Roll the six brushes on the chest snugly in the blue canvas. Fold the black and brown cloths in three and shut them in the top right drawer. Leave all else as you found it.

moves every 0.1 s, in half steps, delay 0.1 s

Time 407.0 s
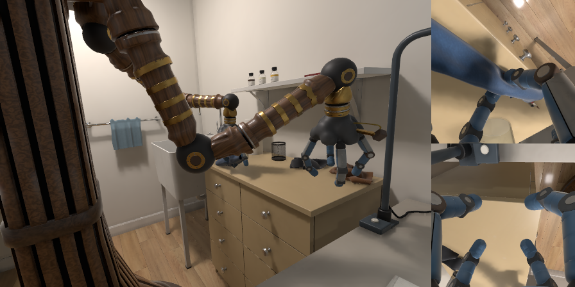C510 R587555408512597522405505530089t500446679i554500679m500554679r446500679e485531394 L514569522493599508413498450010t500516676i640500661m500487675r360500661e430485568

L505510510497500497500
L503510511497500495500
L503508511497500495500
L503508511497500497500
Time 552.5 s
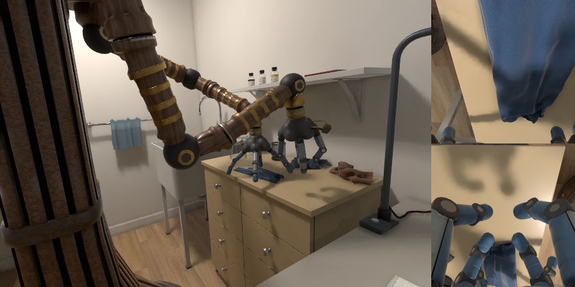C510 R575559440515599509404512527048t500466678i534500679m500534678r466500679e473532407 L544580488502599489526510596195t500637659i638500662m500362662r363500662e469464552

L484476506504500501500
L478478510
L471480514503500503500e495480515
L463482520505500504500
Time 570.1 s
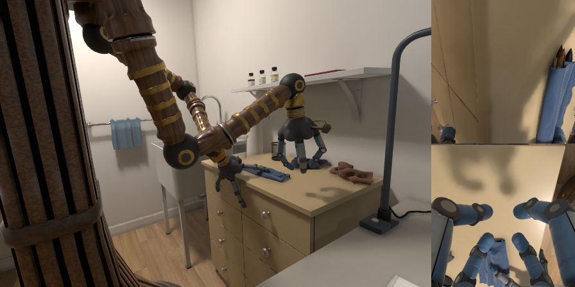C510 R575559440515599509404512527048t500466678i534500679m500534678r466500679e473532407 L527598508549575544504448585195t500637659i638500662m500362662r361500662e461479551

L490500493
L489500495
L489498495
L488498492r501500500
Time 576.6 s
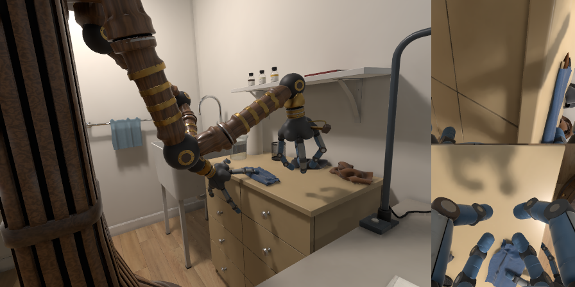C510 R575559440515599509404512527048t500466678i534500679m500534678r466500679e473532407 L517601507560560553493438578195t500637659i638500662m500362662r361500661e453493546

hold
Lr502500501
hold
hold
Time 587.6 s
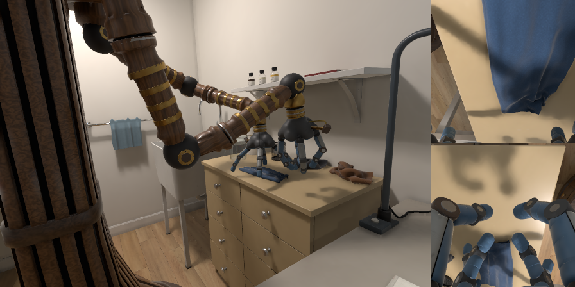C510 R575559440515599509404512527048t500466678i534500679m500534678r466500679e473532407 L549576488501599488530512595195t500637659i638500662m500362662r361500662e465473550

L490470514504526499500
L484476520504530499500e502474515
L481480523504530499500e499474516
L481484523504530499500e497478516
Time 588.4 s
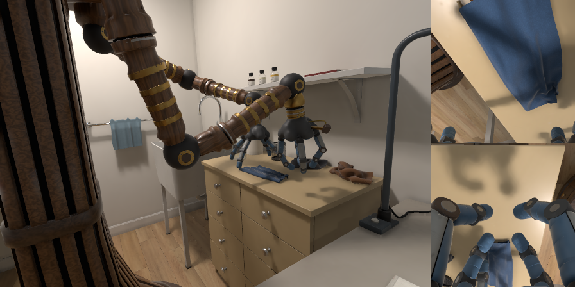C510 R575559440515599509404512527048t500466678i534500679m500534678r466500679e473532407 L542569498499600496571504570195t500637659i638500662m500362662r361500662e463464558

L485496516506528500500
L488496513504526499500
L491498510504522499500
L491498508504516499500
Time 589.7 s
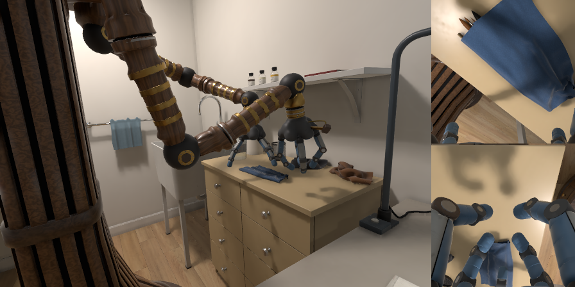C510 R575559440515599509404512527048t500466678i534500679m500534678r466500679e473532407 L540569501500600500585500553195t500616675i641500661m500382675r355500659e462461560

Lm500512506r497500498
Lt500496502i502500499
Li503500498
Li504500497m500502501
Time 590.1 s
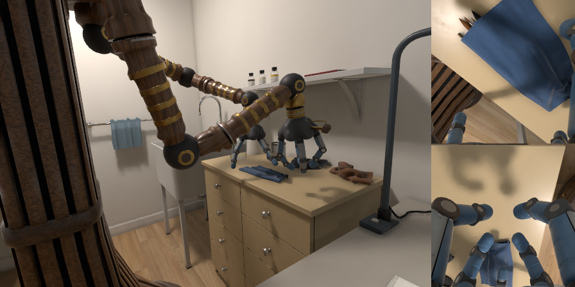C510 R575559440515599509404512527048t500466678i534500679m500534678r466500679e473532407 L540569501500600500585500553195t500609679i644500659m500390679r354500658e462461560

Lt500495500m500507500
L498500499t500489500m500512500
Lt500488500m500511500
Lt500491500m500511500
Lt500494500m500511500
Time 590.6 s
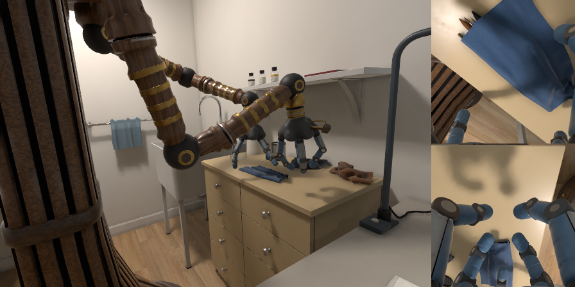C510 R575559440515599509404512527048t500466678i534500679m500534678r466500679e473532407 L540569501500600500585500553173t500596679i646500657m500404679r354500658e462461560

Lt500495500m500511500
Lt500495500m500511500
Lt500493500m500511500
Lt500492500m500511500
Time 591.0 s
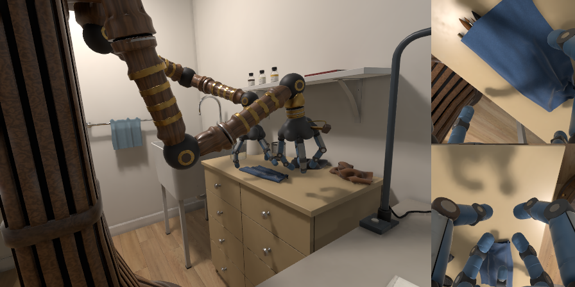C510 R575559440515599509404512527048t500466678i534500679m500534678r466500679e473532407 L540569501500600500585500553152t500589679i646500657m500418679r354500658e462461560

Lt500492500m500511500
Lt500492500m500512500
Lt500492500m500512500
Lt500492500m500512500
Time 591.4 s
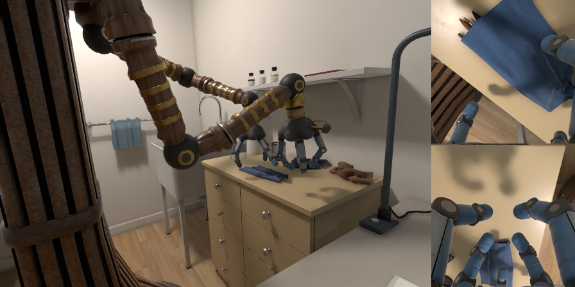C510 R575559440515599509404512527048t500466678i534500679m500534678r466500679e473532407 L540569501500600500585500553131t500580679i646500657m500430679r354500658e462461560

Lt500492500m500512500
Lt500492500m500512500
Lt500489500m500512500
Lt500488500m500513499
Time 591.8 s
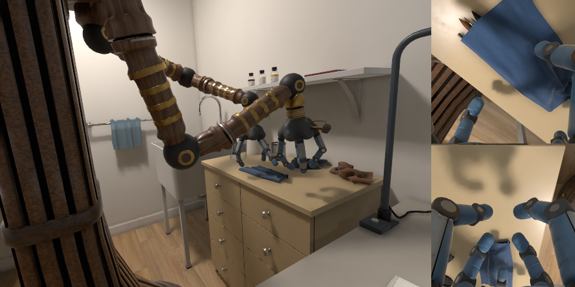C510 R575559440515599509404512527048t500466678i534500679m500534678r466500679e473532407 L540569501500600500585500553106t500569679i646500657m500444679r354500658e462461560

Lt500488500m500512496
Lt500488500m500505499
Lt500487500m500504497
Lt500487496
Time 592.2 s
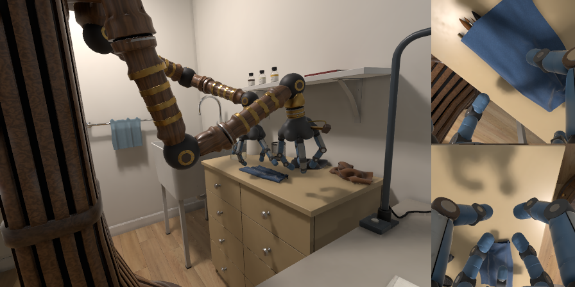C510 R575559440515599509404512527048t500466678i534500679m500534678r466500679e473532407 L540569501500600500585500553079t500554679i646500657m500455677r354500658e462461560

Lt500498499i499500501m500505497r501500500
Lt500498499i495500505m500508497r503500503
Lt500497498i499500500m500499500r499500499
Li501500499
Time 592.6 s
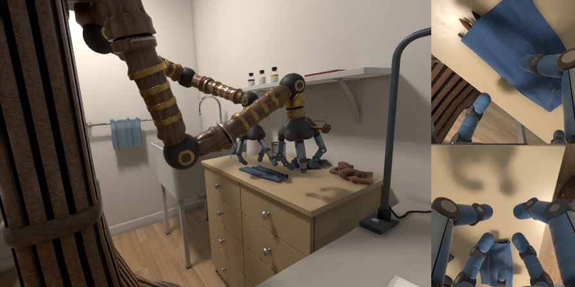C510 R575559440515599509404512527048t500466678i534500679m500534678r466500679e473532407 L540569501500600500585500553065t500546677i644500659m500462674r356500659e462461560

L498500499e508498494
hold
L499500498
L499502498
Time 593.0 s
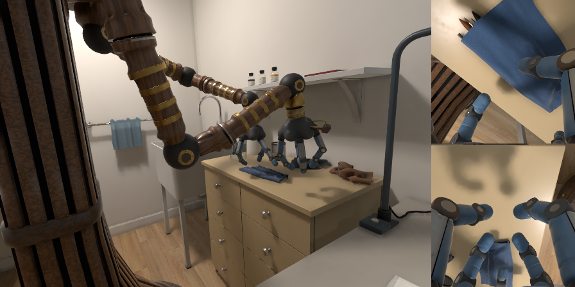C510 R575559440515599509404512527048t500466678i534500679m500534678r466500679e473532407 L540570501500600500585500553065t500542675i646500657m500457675r354500657e463460560

L500502500
L500502500
L498502499
L498504499
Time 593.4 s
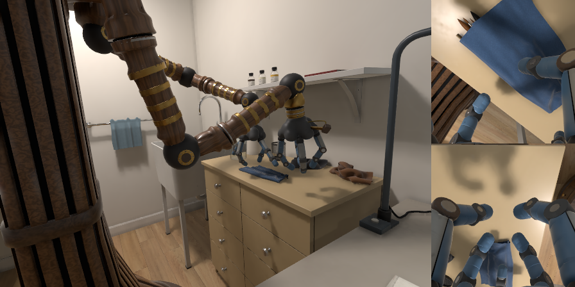C510 R575559440515599509404512527048t500466678i534500679m500534678r466500679e473532407 L540571501500600500585500553065t500542675i646500657m500457675r354500657e463461560

L500504500
L500502500
L500502500
L500502500
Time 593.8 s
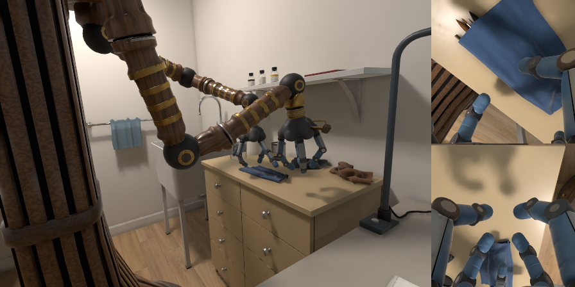C510 R575559440515599509404512527048t500466678i534500679m500534678r466500679e473532407 L540572502500600500585500553065t500542675i646500657m500457675r354500657e463461559

L500504500
hold
L498502499
L498502499
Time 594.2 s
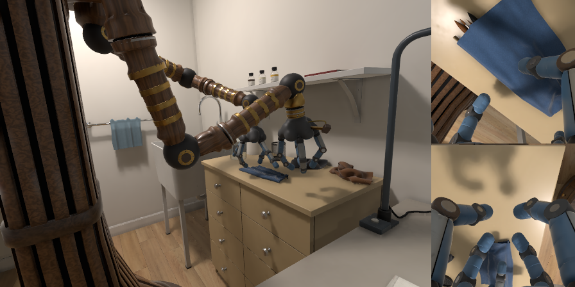C510 R575559440515599509404512527048t500466678i534500679m500534678r466500679e473532407 L541572502500600500585500553065t500542675i646500657m500457675r354500657e463462559

L500504500
L500504500
L500504500
hold
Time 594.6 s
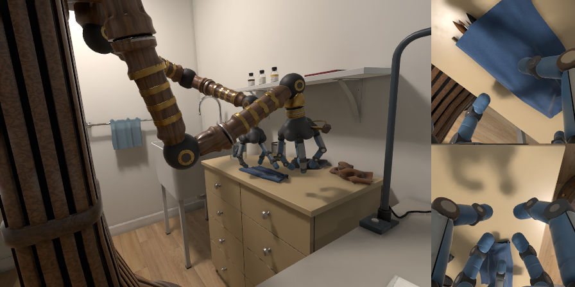C510 R575559440515599509404512527048t500466678i534500679m500534678r466500679e473532407 L541574502500600500585500553065t500542675i646500657m500457675r354500657e463463559

L498502499
L498504499
L500504500
L500504500
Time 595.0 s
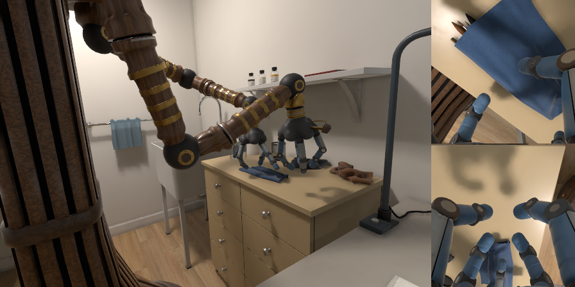C510 R575559440515599509404512527048t500466678i534500679m500534678r466500679e473532407 L541575502500600500585500553065t500542675i646500657m500457675r354500657e463463558

hold
L498502499
L500504500
L500504500
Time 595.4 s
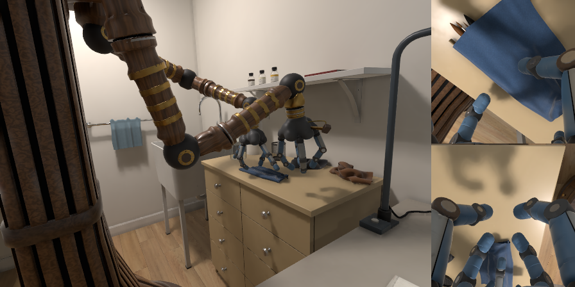C510 R575559440515599509404512527048t500466678i534500679m500534678r466500679e473532407 L541575502500600500585500553065t500542675i646500657m500457675r354500657e463464558

L500502500
L498502499
L498502499
L500502500
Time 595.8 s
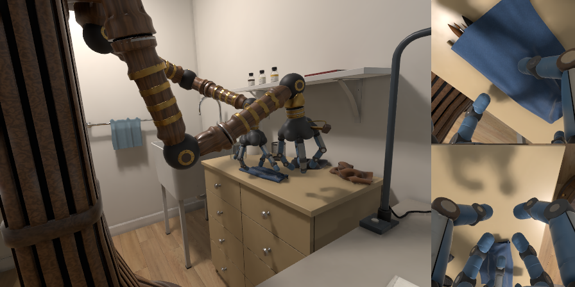C510 R575559440515599509404512527048t500466678i534500679m500534678r466500679e473532407 L542577502500600500585500553065t500542675i646500657m500457675r354500657e463464558

L500502500
hold
L498500499
hold
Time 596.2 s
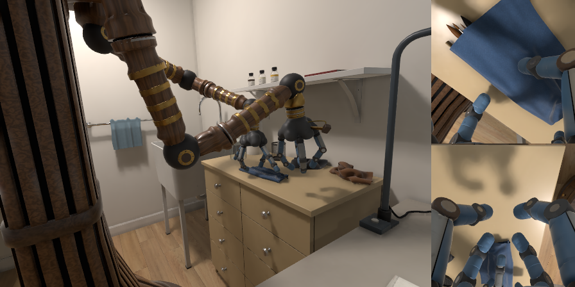C510 R575559440515599509404512527048t500466678i534500679m500534678r466500679e473532407 L542577502500600500585500553065t500542675i646500657m500457675r354500657e463465557

L498500499
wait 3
L500502500
L500506500
L498510499
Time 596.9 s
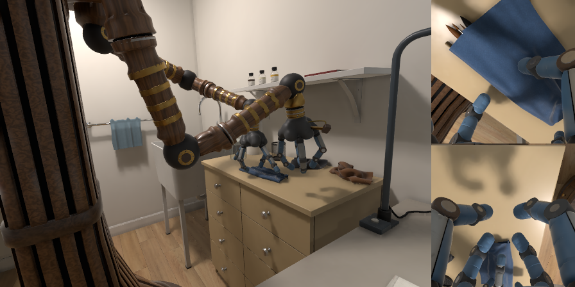C510 R575559440515599509404512527048t500466678i534500679m500534678r466500679e473532407 L542578502500600500585500553065t500542675i646500657m500457675r354500657e464465557

L498510499
L498510499
L498512499
L498510499
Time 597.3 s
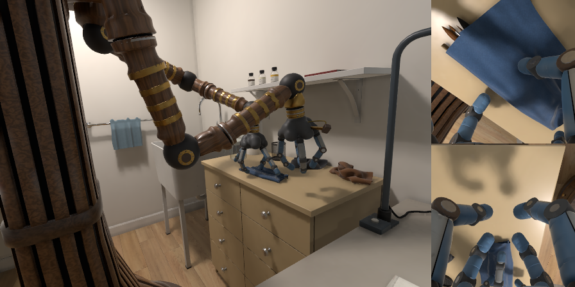C510 R575559440515599509404512527048t500466678i534500679m500534678r466500679e473532407 L542581503500600500585500553065t500542675i646500657m500457675r354500657e463467556

L500508500
hold
hold
Lt500501500
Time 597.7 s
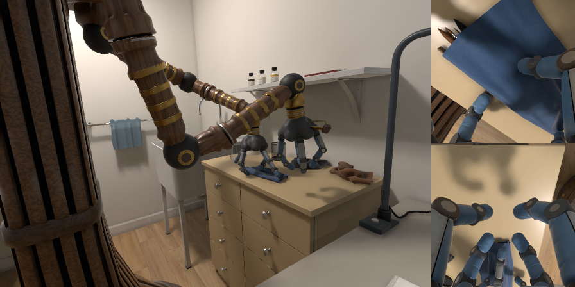C510 R575559440515599509404512527048t500466678i534500679m500534678r466500679e473532407 L542582503500600500585500553065t500542675i646500657m500457675r354500657e464468555

hold
Lt500498497m500503496
Lt500498500i499500501m500503499r501500501
L498500499t500495499i495500504m500507498r504500503
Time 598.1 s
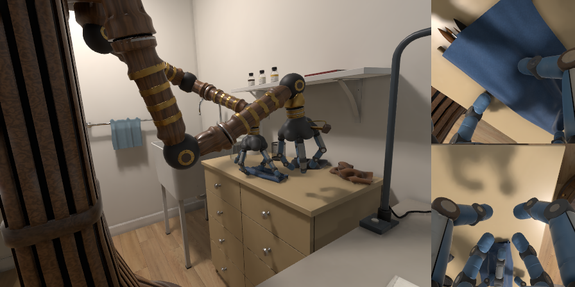C510 R575559440515599509404512527048t500466678i534500679m500534678r466500679e473532407 L542582503500600500585500553062t500541673i646500657m500460672r354500657e464468556

L498502499t500499499i499500500m500501500r501500500
Lt500496497i498500501m500505497r502500502e508498494
Lt500494496i495500504m500508496r506500505
Lt500501498i503500498m500498498r498500499
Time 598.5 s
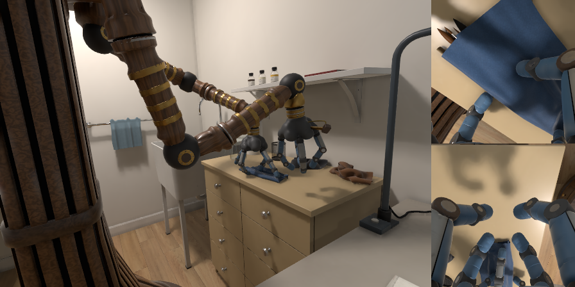C510 R575559440515599509404512527048t500466678i534500679m500534678r466500679e473532407 L542583503500600500585500553049t500535670i641500661m500467670r359500662e464467555

Lt500501499i502500499m500499500r498500498
Lt500504501i504500497m500494501r495500496
hold
L498500499t500501500i501500499r496500497
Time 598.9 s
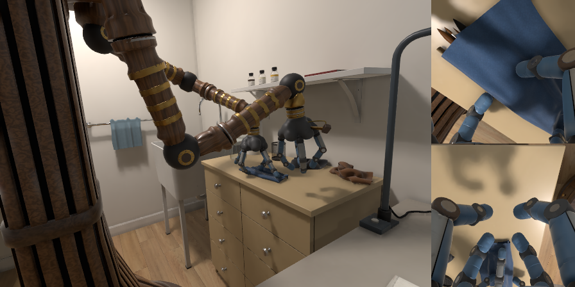C510 R575559440515599509404512527048t500466678i534500679m500534678r466500679e473532407 L542583503500600500585500553058t500539671i646500658m500461670r356500659e464467555

L496502499r497500497
L496504499r499500499
L498504499
hold
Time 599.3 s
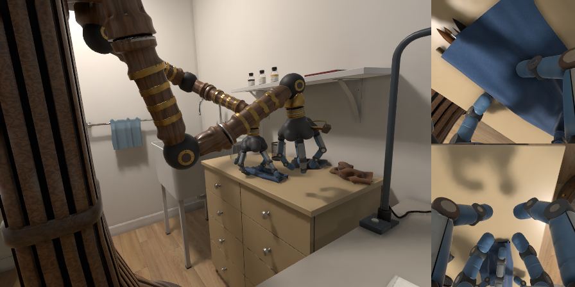C510 R575559440515599509404512527048t500466678i534500679m500534678r466500679e473532407 L542584503500600500585500553057t500538670i646500657m500461671r354500657e464468555

Lt500501501
Lt500502501
hold
Lm500500499
L498502499t500498498m500501500
Lt500497498i498500502m500504498r502500502
L499504498t500494497i493500506m500508497r505500505
L498504499t500493497i492500506m500512495r507500506
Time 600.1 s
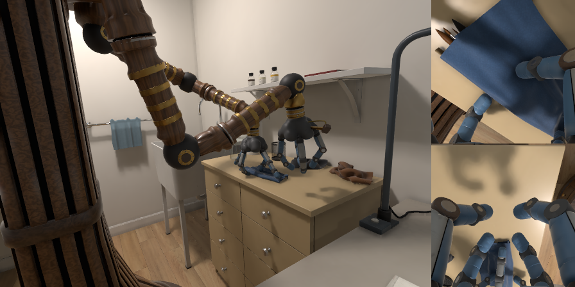C510 R575559440515599509404512527048t500466678i534500679m500534678r466500679e473532407 L542584503500600500585500553051t500535667i644500659m500465669r356500659e464468555

Lt500495497i492500506r508500507
Li492500506m500506497r508500506
Lt500495495i492500505m500507492r508500506
Li492500505m500503494r508500506
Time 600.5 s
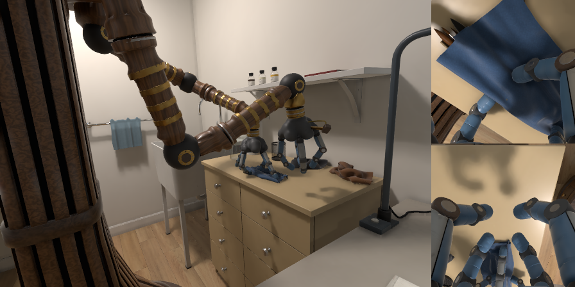C510 R575559440515599509404512527048t500466678i534500679m500534678r466500679e473532407 L542585503500600500585500553037t500530664i635500666m500473665r364500666e464468555

Lt500497498i492500505m500500497r508500505
Li495500503r506500504
L498502499t500502501i501500500m500496502r499500499
L498504499t500505501i509500494m500494502r490500493
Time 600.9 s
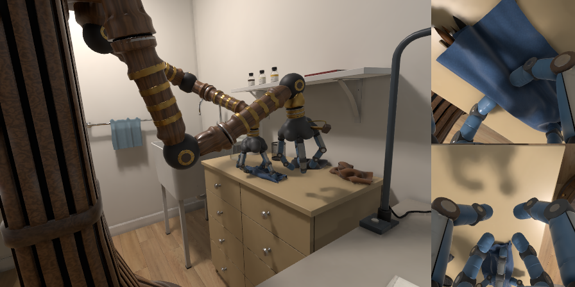C510 R575559440515599509404512527048t500466678i534500679m500534678r466500679e473532407 L542584503500600500585500553033t500527662i629500670m500474660r368500669e464468555

L498506499t500506501i511500492m500493502r489500491
Li511500491r489500490
Li511500492m500497501r493500494
Li506500495
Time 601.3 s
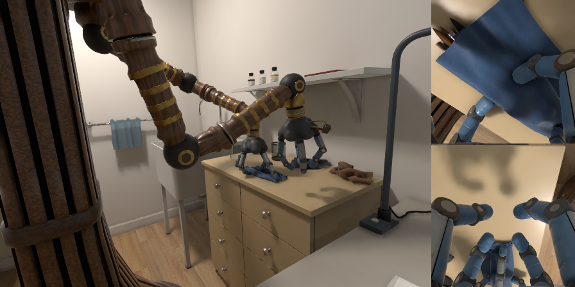C510 R575559440515599509404512527048t500466678i534500679m500534678r466500679e473532407 L542585503500600500585500553045t500532662i641500661m500468662r357500660e464469555

Li504500497
hold
Lt500498500m500503500
Lt500493500m500505500
Lt500492500
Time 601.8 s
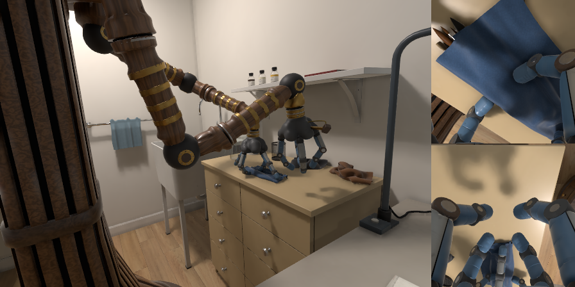C510 R575559440515599509404512527048t500466678i534500679m500534678r466500679e473532407 L542585503500600500585500553041t500530663i646500657m500470663r354500657e464469555

Lt500495500m500505500
Lt500497500m500505500
Lt500499499i499500501m500503499r501500501
Lt500496497i494500505m500506496r505500504
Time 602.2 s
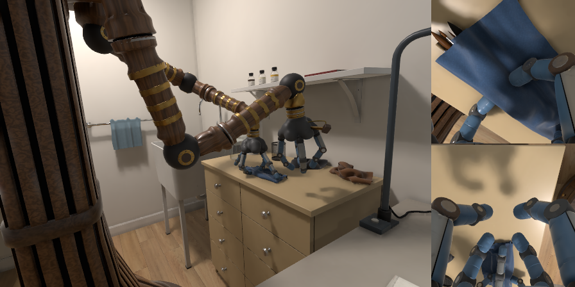C510 R575559440515599509404512527048t500466678i534500679m500534678r466500679e473532407 L542585503500600500585500553030t500524662i646500657m500475663r354500658e464469555

Lt500493496i493500506m500509494r507500506
Li492500506r508500506
L499500498i492500506r508500506
Li492500506r508500506
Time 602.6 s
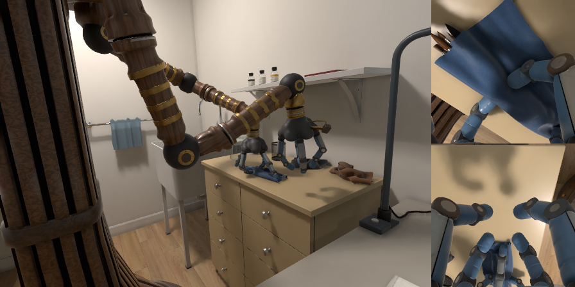C510 R575559440515599509404512527048t500466678i534500679m500534678r466500679e473532407 L542585503500600500585500553025t500522661i638500664m500477661r362500664e464469555

Li492500505r508500505
Li492500505r508500505
Lt500496498i492500505r508500505
L496504501t500498500i492500505m500503500r508500505
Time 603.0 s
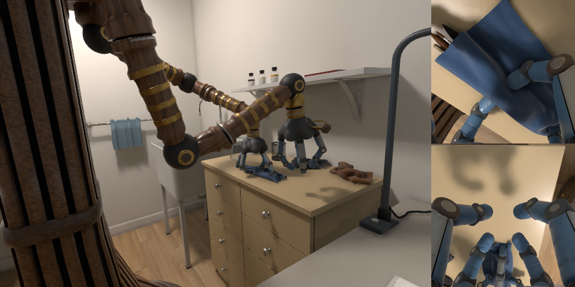C510 R575559440515598509404512527048t500466678i534500679m500534678r466500679e473532407 L542585502500600500585500553017t500518659i632500668m500482658r366500667e464469555

Lt500500501i492500505m500500501
Lt500500501i492500505m500499502r508500505
Lt500500501i492500505m500498502r508500505
Lt500501501i494500503r507500504
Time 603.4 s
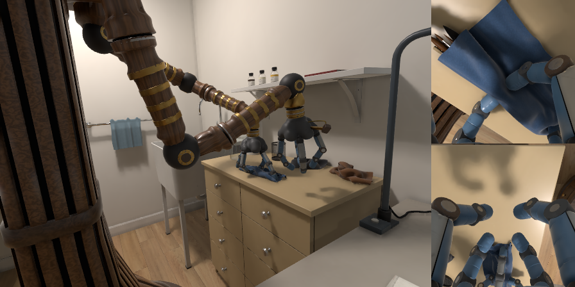C510 R575559440515598509404512527048t500466678i534500679m500534678r466500679e473532407 L542585503500600500585500553017t500519660i631500669m500482659r367500668e464468555

Lt500501502i499500501m500498502r503500502
Li502500499r500500501
Li504500497r497500498
Li506500496r496500497
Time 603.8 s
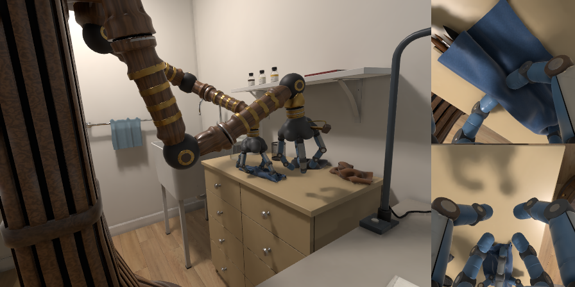C510 R575559440515599509404512527048t500466678i534500679m500534678r466500679e473532407 L542585503500600500585500553020t500520662i632500668m500480661r366500667e464469555

Li506500496r496500497
Li505500496r496500497
Li503500497m500498502r496500497
Li503500498
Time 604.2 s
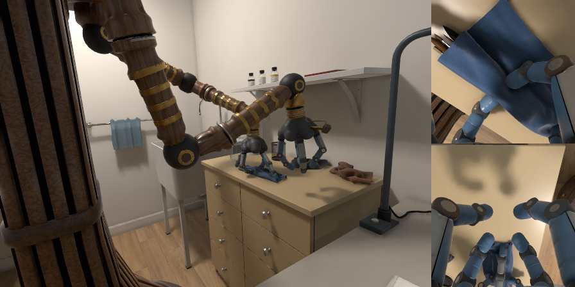C510 R575559440515599509404512527048t500466678i534500679m500534678r466500679e473532407 L542585503500600500585500553019t500520663i638500664m500481660r361500664e464469555

Li502500498r498500498
Li502500498r498500498
Li502500498r498500498
Li502500498r498500498
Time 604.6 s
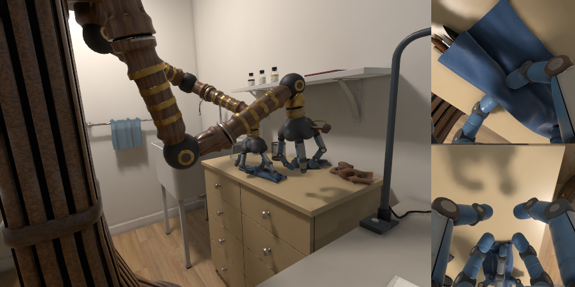C510 R575559440515599509404512527048t500466678i534500679m500534678r466500679e473532407 L542585503500600500585500553019t500520663i642500661m501481660r358500661e464469555

Li502500498r498500498
Li502500498r498500498
Lr498500498
Li502500498r498500498
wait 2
Lt500498500i501500500m499499503r499500500
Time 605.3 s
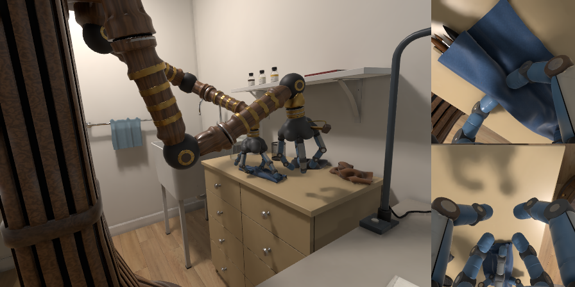C510 R575559440515599509404512527048t500466678i534500679m500534678r466500679e473532407 L542585503500600500585500553019t500520663i645500657m501481660r355500657e464469555

L498500499t500495500m499501503
hold
L498500499t500495500m500502502
Lt500495500m500497502
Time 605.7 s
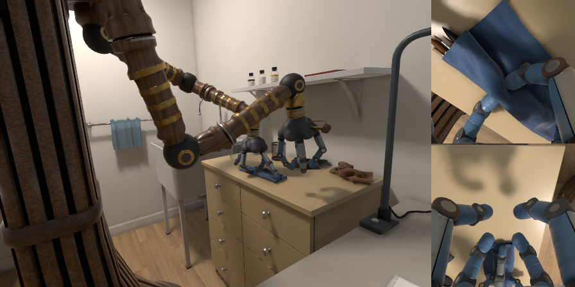C510 R575559440515599509404512527048t500466678i534500679m500534678r466500679e473532407 L542585503500600500585500553013t500516663i646500658m500483661r354500657e464468555

L496500499t500495500
L497500497t500498498m500501500
L497500497t500496496i495500504m500507497r504500504
L496498499t500494494i493500506m500512494r507500506
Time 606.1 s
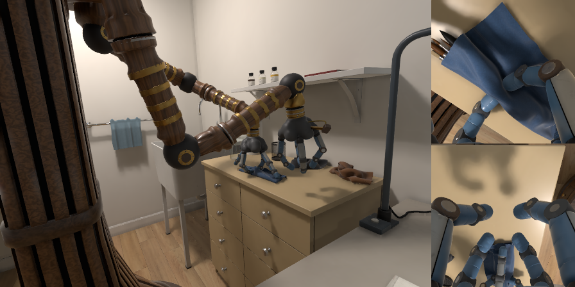C510 R575559440515599509404512527048t500466678i534500679m500534678r466500679e473532407 L542584502500600500585500553010t500513663i643500660m500483662r356500659e464468555

Lt500493494i492500506m500512493r508500506
L498498499i492500506r508500506
Li492500506r508500506
Li492500505r508500506
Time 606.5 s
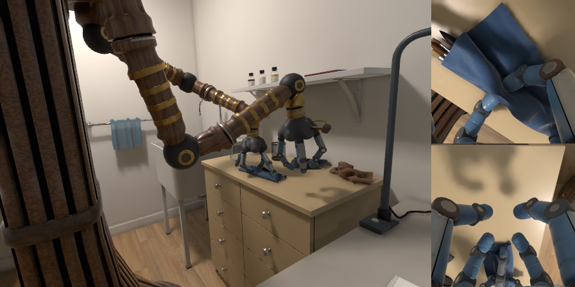C510 R575559440515599509404512527048t500466678i534500679m500534678r466500679e473532407 L542584503500600500585500553009t500513663i634500667m500485660r365500667e464468555

Li492500505r508500505
Li492500505r508500505
Li492500505r508499505
Li491500505r508499505
